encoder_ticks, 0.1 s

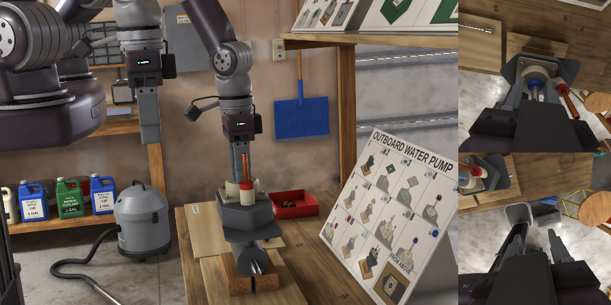R joints 30 -6 26 135 1 26 -30, 249 -295 384, 0 1 -100, 0 -100 -1, 55. L joints -39 53 7 90 0 30 40, 411 -97 247, 1 0 -100, 0 -100 0, 42. Torso joints 997. Base. Camera 267 -1110 533, 12 97 -23, 99 -14 -7
2384,1976,2338,3585,2057,2344,1701,55,1602,2648,2128,3069,2044,2387,2500,42,997,0,0,2048

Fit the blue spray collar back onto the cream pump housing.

2383,1975,2339,3586,2056,2343,1702,55,1602,2639,2127,3073,2044,2393,2500,42,998,0,0,2048
